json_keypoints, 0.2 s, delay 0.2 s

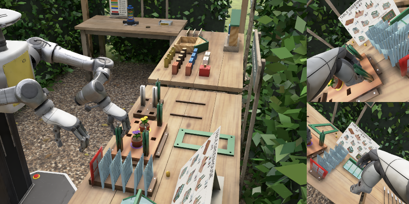R 563 -441 301, 0 0 -100, 100 1 0, 68, tips 12 9 134, 25 93 136, 6 93 136, -11 93 132. L 638 -123 133, 1 1 -100, -100 10 -1, 21, tips 15 -31 135, 25 -68 135, 7 -68 137, -11 -62 131. Base. Camera 976 -1226 926, -14 86 -48, 99 15 -1
{"right": {"points": [562.4, -441.1, 421.1, 518.5, -441.6, 301.1, 606.7, -441.0, 301.2], "thumb": [11.7, 8.6, 134.0], "index": [24.6, 93.0, 135.6], "middle": [6.2, 93.0, 135.6], "ring": [-11.1, 93.3, 131.5]}, "left": {"points": [636.8, -125.1, 253.2, 617.4, -121.4, 133.1, 658.5, -125.4, 133.4], "thumb": [15.2, -30.6, 134.6], "index": [25.2, -67.9, 135.1], "middle": [6.9, -68.4, 136.5], "ring": [-11.0, -61.7, 131.4]}, "base": [0.0, 0.0, 0.000]}

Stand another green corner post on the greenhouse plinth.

{"right": {"points": [562.6, -440.9, 421.1, 518.6, -441.4, 301.1, 607.0, -440.8, 301.2], "thumb": [11.5, 8.7, 134.0], "index": [24.6, 93.1, 135.6], "middle": [6.2, 92.9, 135.6], "ring": [-11.0, 92.6, 131.5]}, "left": {"points": [636.9, -125.4, 257.3, 615.1, -121.4, 137.2, 660.8, -125.7, 137.5], "thumb": [14.6, -26.9, 134.3], "index": [25.2, -71.5, 135.1], "middle": [6.7, -72.0, 135.9], "ring": [-11.0, -66.5, 131.4]}, "base": [-0.1, 0.0, 0.000]}
